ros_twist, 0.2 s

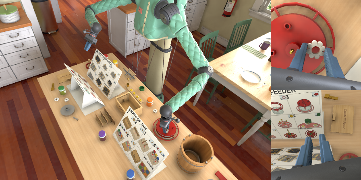R 686 -99 1111, 63 14 -76, 22 -98 0, 15. L 485 829 866, -8 18 -98, 93 37 0, 35. Base. Camera 1124 1255 2053, -41 -55 -73, -83 56 5

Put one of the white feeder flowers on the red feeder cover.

right_twist: {linear: {x: 0.000, y: 0.000, z: 0.000}, angular: {x: 0.00, y: 0.00, z: 0.00}}
right_gripper: {position: 0.015}
left_twist: {linear: {x: -0.002, y: 0.008, z: -0.016}, angular: {x: 0.01, y: -0.03, z: 0.00}}
left_gripper: {position: 0.000}
cmd_vel: {linear: {x: 0.000, y: 0.000}, angular: {z: 0.00}}
